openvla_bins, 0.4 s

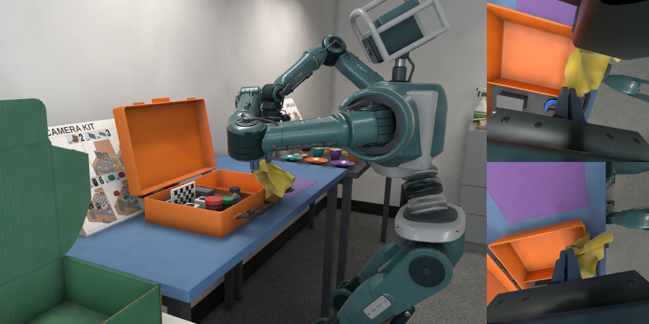R 77 -12 1378, -8 99 12, 89 13 -44, 2. L 35 10 1294, 6 94 33, 89 10 -45, 3. Base. Camera 417, 1 -98 -21

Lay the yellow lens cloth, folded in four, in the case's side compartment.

111 147 141 128 128 128 9 111 148 141 128 128 127 9 128 128 128
